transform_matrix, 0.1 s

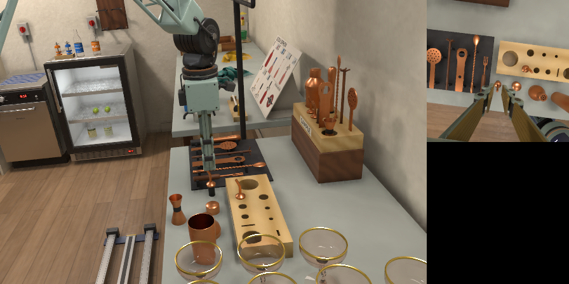R 756 108 119, 0 0 -100, -67 -74 0, 24. Camera 123 -583 613, 62 66 -43, 69 -71 -8
matrix: 0.741 -0.671 0.002 0.756 -0.671 -0.741 0.004 0.108 -0.002 -0.004 -1.000 0.119; gripper: 0.024

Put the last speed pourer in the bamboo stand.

matrix: 0.718 -0.696 0.002 0.757 -0.696 -0.718 0.004 0.108 -0.002 -0.004 -1.000 0.098
